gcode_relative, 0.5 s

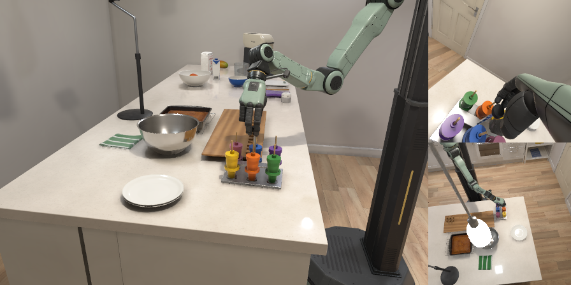R 547 450 192, 1 0 -100, 15 99 0, 39, tips 19 27 149, 31 85 150, 8 85 149, -13 49 80. Base. Camera 496 1556 588, 16 -91 -38, -98 -17 0

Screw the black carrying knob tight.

G91 G1 X0.2 Y0.1 Z-0.1 A-0.2 B-0.4 C39.8 S23.7
M100 (thumb) 0.2 8.5 0.0
M100 (index) 0.0 -6.3 0.1
M100 (middle) 0.0 -7.1 0.0
